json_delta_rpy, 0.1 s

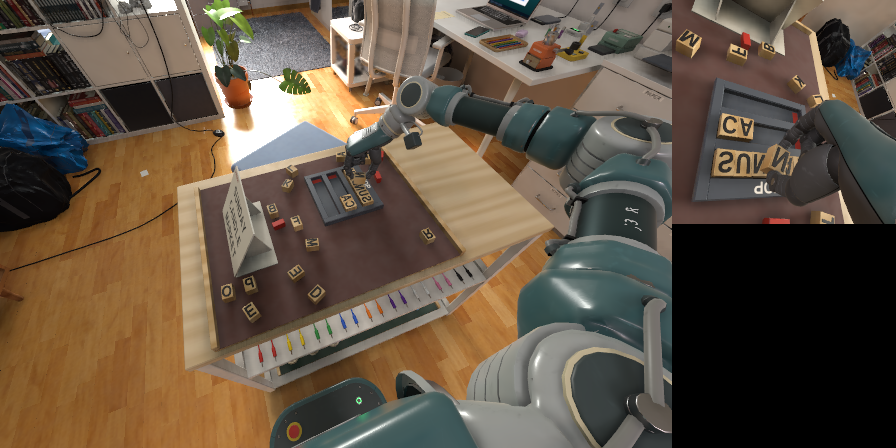R 563 -269 76, 0 0 -100, 41 91 0, 13, tips 15 27 124, 16 67 125, 6 44 64, -10 41 57, -21 40 52. Base. Camera 121 -31 550, 54 -21 -81, -36 -93 0

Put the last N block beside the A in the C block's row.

{"arm": {"position": {"x": -1.0, "y": 12.6, "z": -1.8}, "rotation": {"roll": 0.2, "pitch": 0.0, "yaw": 6.0}, "grip": 0.00}}
